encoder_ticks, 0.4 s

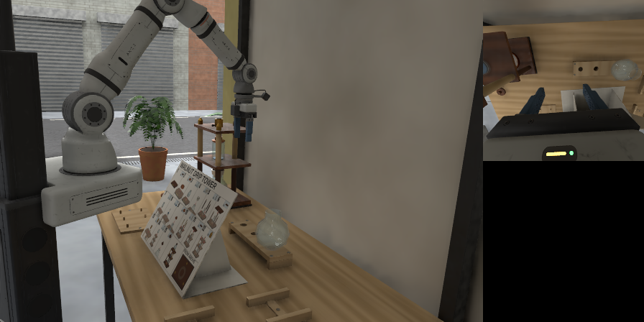R joints 17 30 100 0 50 8, 579 -155 1063, 1 0 -100, -43 -90 0, 76. Torso joints 599. Base. Camera -578 -984 1293, 79 57 -22, 59 -81 3
2239,2391,3186,2052,2613,2141,76,599,0,0,2048

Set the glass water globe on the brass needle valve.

2353,2410,3250,2048,2530,2029,76,599,0,0,2048
